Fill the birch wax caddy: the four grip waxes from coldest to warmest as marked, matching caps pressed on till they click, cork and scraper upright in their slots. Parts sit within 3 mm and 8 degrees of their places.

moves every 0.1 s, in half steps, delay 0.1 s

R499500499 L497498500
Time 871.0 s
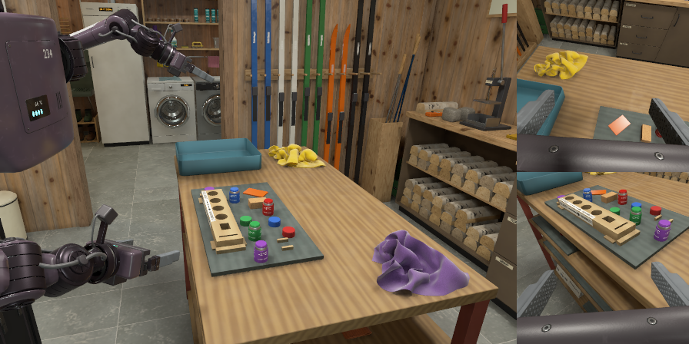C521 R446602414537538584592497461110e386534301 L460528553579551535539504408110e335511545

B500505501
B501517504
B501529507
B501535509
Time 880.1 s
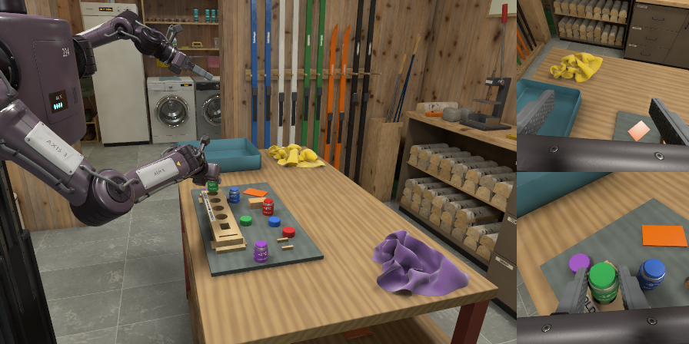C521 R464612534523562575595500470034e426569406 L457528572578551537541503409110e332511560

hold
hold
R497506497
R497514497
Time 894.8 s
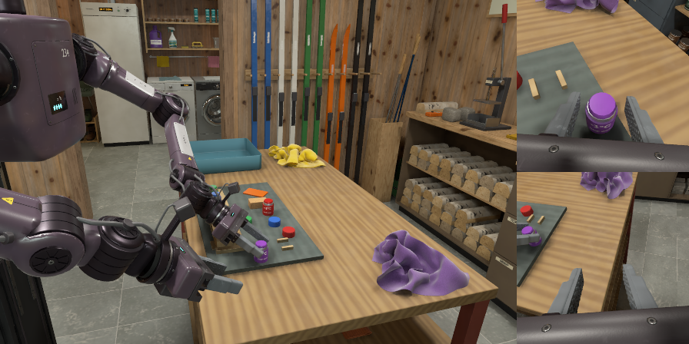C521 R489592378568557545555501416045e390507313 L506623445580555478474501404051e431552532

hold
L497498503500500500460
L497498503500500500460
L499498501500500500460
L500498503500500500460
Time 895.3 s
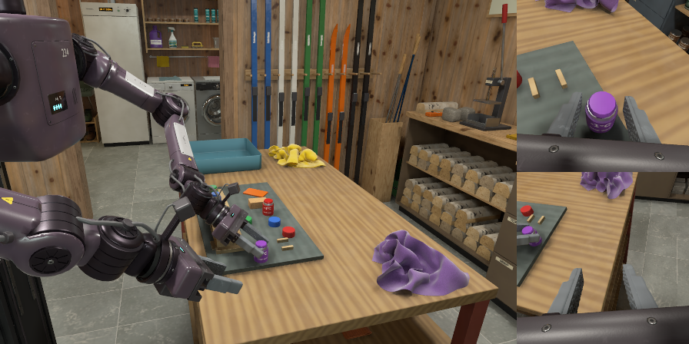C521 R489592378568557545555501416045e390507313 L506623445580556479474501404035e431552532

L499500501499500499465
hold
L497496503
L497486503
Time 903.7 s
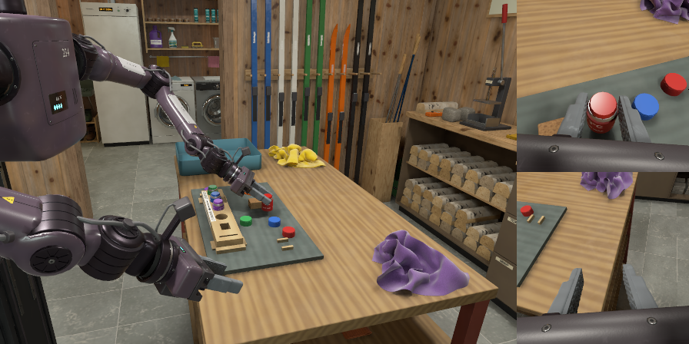C521 R489592378568557545555501416045e390507313 L511616508582556489487500401034e412532563

L414482456500488500500
L406496450500486497500
L406498447500486497500
L412498451500488500500
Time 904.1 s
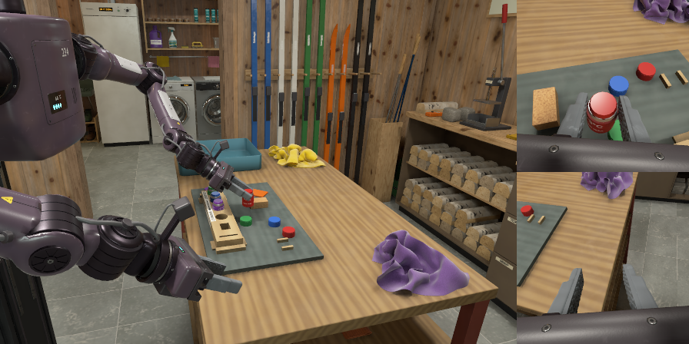C521 R489592378568557545555501416045e390507313 L494610499583556496495500400034e408532565

L423502460500490500500e528534472
L447510475500492500500e530530470
L472516490
L489512497
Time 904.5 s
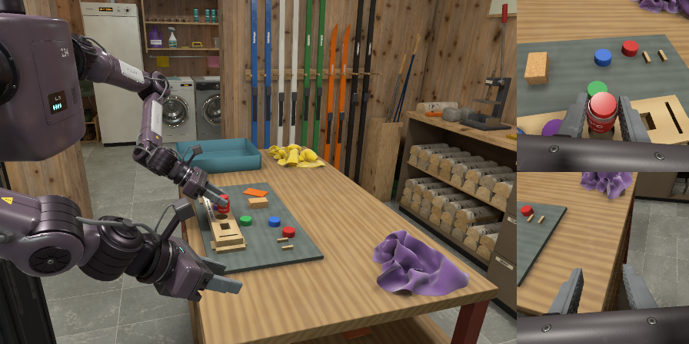C521 R489592378569557545555501416045e390508313 L478611490583556502503500400034e412538560

hold
hold
hold
L499506501
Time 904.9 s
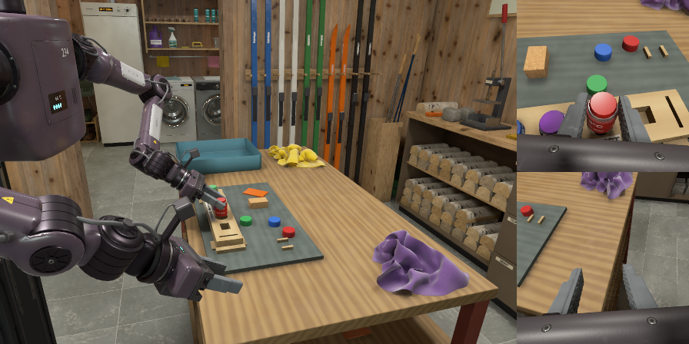C521 R489592378568557545555501416045e390508313 L477613490583556503503500400034e413540559

L499516501
L499522501
L497524500
L496524501
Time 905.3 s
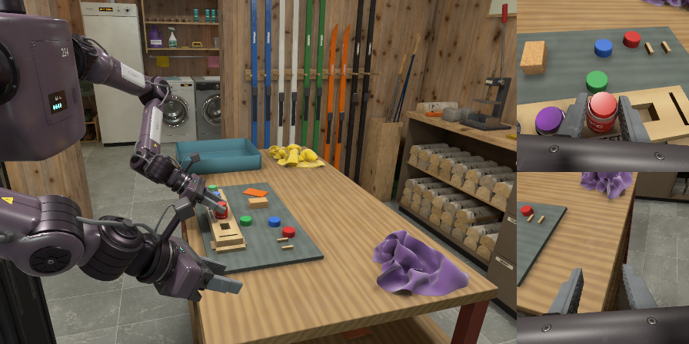C521 R489592378568557545555501416045e390507313 L477618490583556503503500400034e414542557

L496522501
hold
L499502501
L499500501
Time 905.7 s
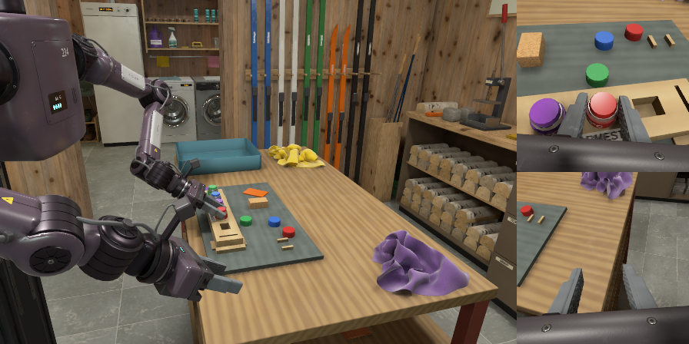C521 R489592378568557545555501416045e390507313 L477620489583556503503500400034e414544556

hold
L497500503501500499515
L499500501501500499510
hold
hold
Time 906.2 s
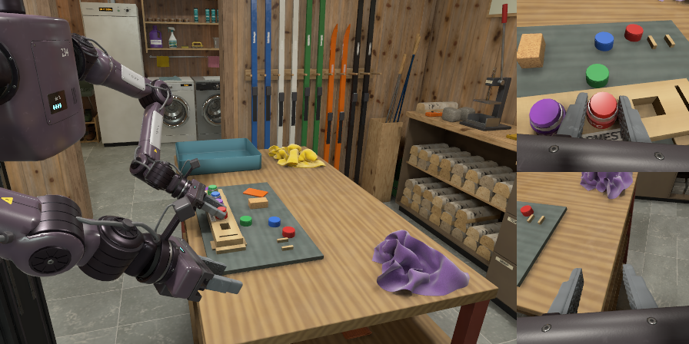C521 R489592378568557545555501416045e390508313 L477620490583556503503501400034e414544556

hold
hold
L496496501
L490488501
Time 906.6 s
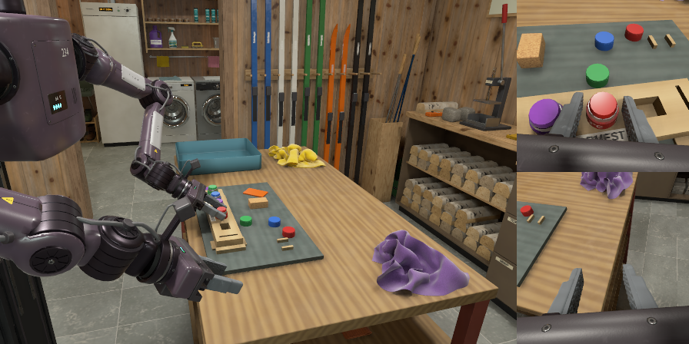C521 R489592378568557545555501416045e390508313 L477621490583556503503501400044e414544556

L487474501
L482454501500506503500
L482442501501516504500
L496458501504528507500
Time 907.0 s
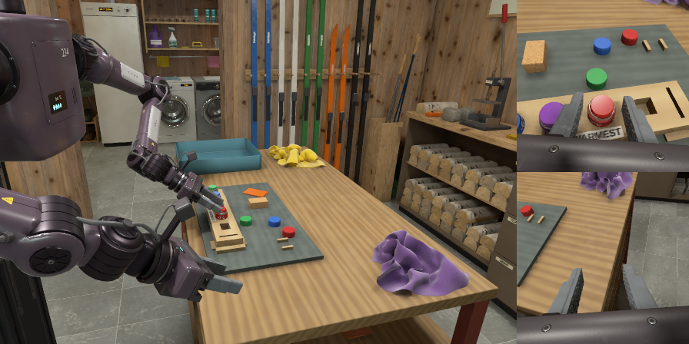C521 R489592378568557545555501416045e390507313 L474613489582557500499501400044e412541559

L510484502504536510504
L517498504502540511500
L518504505504540513500
L520504507505542512500
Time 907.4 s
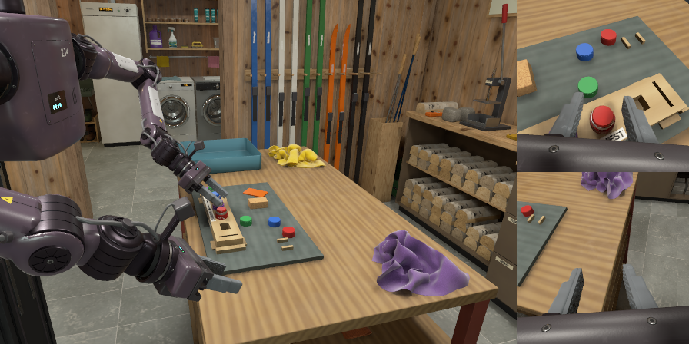C521 R489592378568557545555501416045e390508313 L477610490575563480472503404048e403528568

L520502507504544510497e497464508
L518500505500544508500
L518500505500544506500
L517500504498544504500
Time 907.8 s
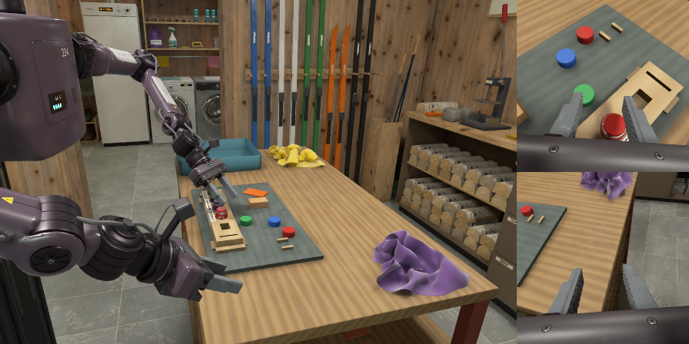C521 R489592378569557545555501416045e390508313 L481610491561568459442502418045e401521571

L520498504498544504500
L518498505497544503500
L518498505496544501500
L518496505493542498500
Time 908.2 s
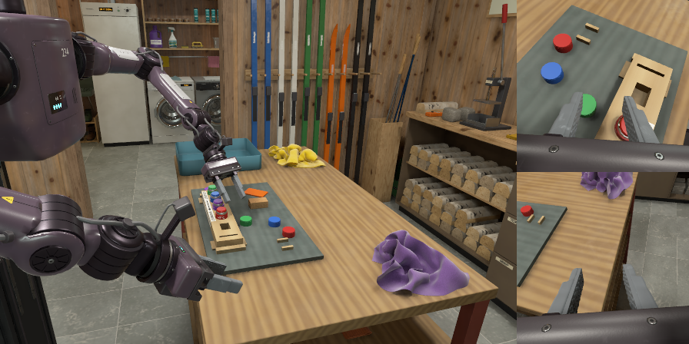C521 R489592378568557545555500416045e390507313 L487610492539568438416499446045e406519569

L517496504492542497500
L515496505492542497500
L517498506490542495500
L514514506490538495500
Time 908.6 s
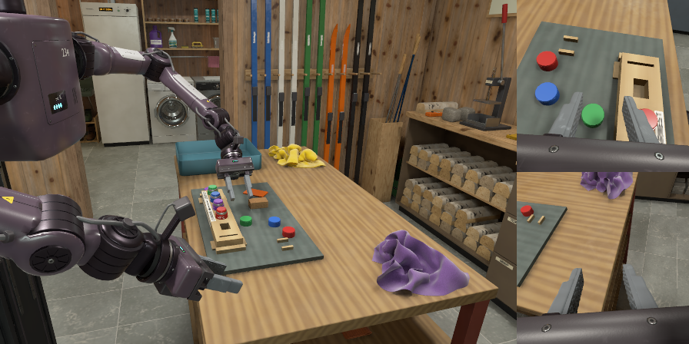C521 R489592378568557545555500416045e390507313 L490610493521563426404499472045e413519565

L511530506492532497500
L506534503496520498500
L501528501499508499500
L497516500
